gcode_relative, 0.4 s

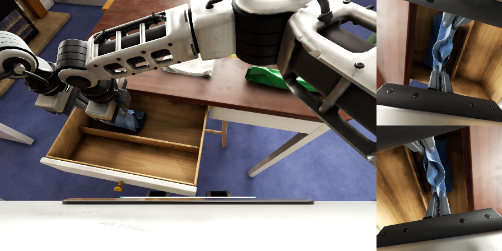R 366 186 777, 19 3 -98, 97 -17 18, 4. L 383 284 778, 17 -10 -98, -97 17 -18, 3. Base. Head 0 62. Camera 104 0 1185, 47 0 -88, 0 -100 0

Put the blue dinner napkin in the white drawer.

T1 G91 G1 X-18.1 Y3.6 Z-15.6 A-0.8 B-4.4 C0.0 S5.8
T2 G91 G1 X-18.3 Y3.1 Z-15.7 A-0.9 B-4.4 C0.1 S4.5
